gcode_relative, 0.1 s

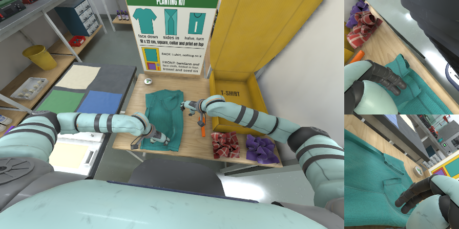R 444 -26 870, 12 9 -99, 55 82 14, 34, tips 12 16 104, 18 63 105, 3 63 105. L 272 102 819, -1 17 -99, -6 98 17, 49, tips 13 -8 105, 17 -70 105, 4 -70 105. Base. Head 7 55. Camera 98 9 1416, 51 7 -86, 12 -99 -1

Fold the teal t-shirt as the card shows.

T1 G91 G1 X-6.6 Y0.6 Z0.0 A0.2 B0.2 C1.1 S34.5
T2 G91 G1 X0.3 Y2.2 Z1.7 A-0.5 B0.0 C1.2 S29.8
T2 M100 (thumb) 0.0 -2.7 0.0
T2 M100 (index) 0.0 4.2 0.0
T2 M100 (middle) 0.0 3.7 0.0
